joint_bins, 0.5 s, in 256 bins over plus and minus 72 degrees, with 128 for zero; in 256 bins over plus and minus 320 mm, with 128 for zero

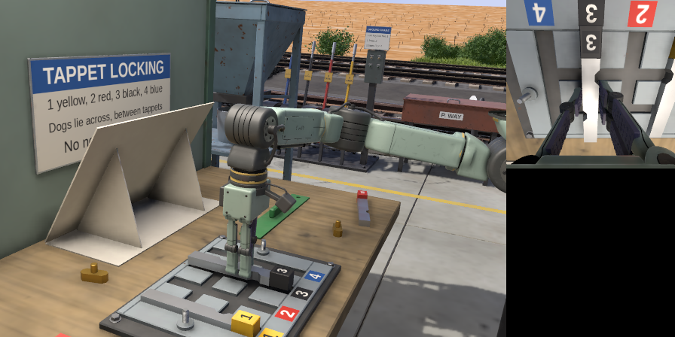R joints 7 97 -84 75 -85 97 -97, 749 315 51, 0 1 -100, 26 97 1, 26. Torso joints 602. Base. Camera 617 1097 453, 15 -95 -28, -98 -17 5

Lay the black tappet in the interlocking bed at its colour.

128 127 127 129 127 127 128 0 128 128 128 128
